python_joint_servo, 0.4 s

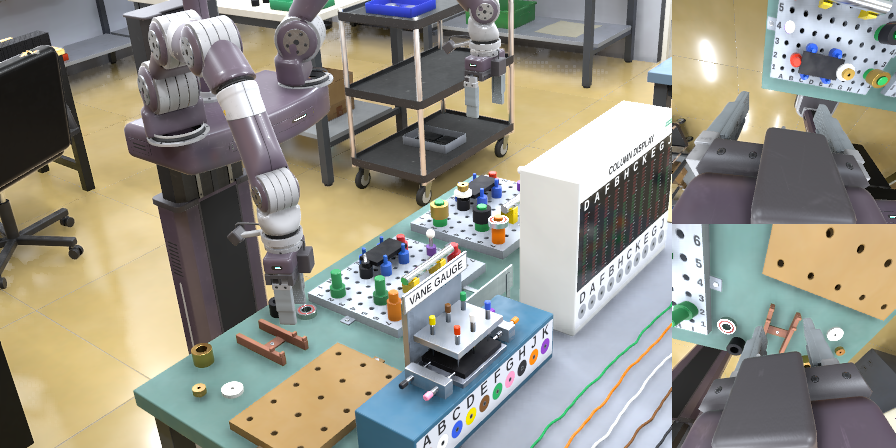R joints 18 45 26 74 1 35 -48, 498 -325 105, 0 0 -100, 50 -87 0, 54. L joints 34 29 17 95 0 40 -35, 403 423 216, 0 0 -100, 0 -100 0, 94. Torso joints 829. Base. Camera 1440 -1142 892, -63 63 -46, 74 67 -10
right.servo_j([0.307, 0.794, 0.451, 1.292, 0.010, 0.604, -0.840])
right.gripper.move(0.054)
left.servo_j([0.601, 0.507, 0.295, 1.652, 0.002, 0.689, -0.603])
left.gripper.move(0.094)
torso.move(0.829)
base.move(0.000, 0.000, 0.000)

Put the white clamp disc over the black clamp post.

right.servo_j([0.502, 0.904, 0.413, 1.182, -0.007, 0.635, -0.690])
left.servo_j([0.601, 0.507, 0.295, 1.652, 0.001, 0.689, -0.602])
